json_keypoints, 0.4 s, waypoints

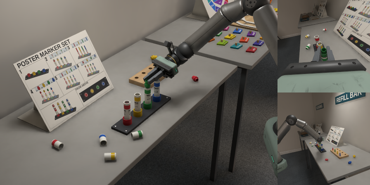R 606 -183 924, 70 63 -33, 67 -74 1, 18. Base. Camera 529 1259 1712, 7 -86 -51, -100 -7 -1
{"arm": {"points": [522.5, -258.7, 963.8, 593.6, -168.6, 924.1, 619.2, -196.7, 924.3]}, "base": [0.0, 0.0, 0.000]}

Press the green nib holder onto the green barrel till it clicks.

{"arm": {"points": [522.4, -257.9, 958.5, 599.6, -174.5, 918.7, 613.1, -189.3, 918.9]}, "base": [-0.1, 0.0, 0.000]}
